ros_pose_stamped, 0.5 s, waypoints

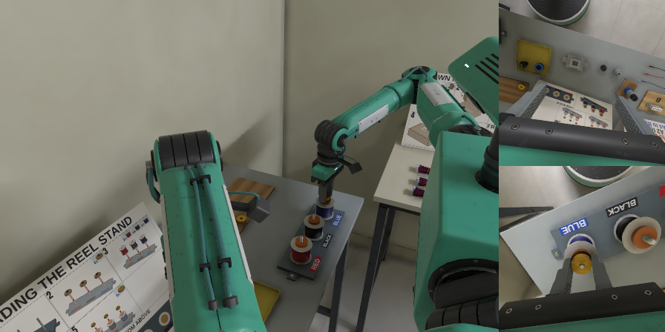R 395 -326 894, 0 1 -100, 29 96 1, 29. L 465 285 1168, 0 0 -100, 0 100 0, 110. Base. Camera 228 643 1644, 33 -77 -55, -93 -37 -3
right_pose: {position: {x: 0.3953, y: -0.3256, z: 0.8942}, orientation: {x: 0.145, y: 0.989, z: 0.003, w: 0.002}}
right_gripper: {position: 0.0290}
left_pose: {position: {x: 0.4645, y: 0.2852, z: 1.1685}, orientation: {x: 0.000, y: -1.000, z: 0.000, w: 0.001}}
left_gripper: {position: 0.1100}
base: {forward: 0.0000, left: 0.0000, turn_left: 0.000}

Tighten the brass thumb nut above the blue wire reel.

right_pose: {position: {x: 0.3953, y: -0.3254, z: 0.8938}, orientation: {x: 0.573, y: 0.820, z: 0.002, w: 0.002}}
right_gripper: {position: 0.0160}
left_pose: {position: {x: 0.4641, y: 0.2858, z: 1.1682}, orientation: {x: 0.000, y: -1.000, z: 0.000, w: 0.000}}
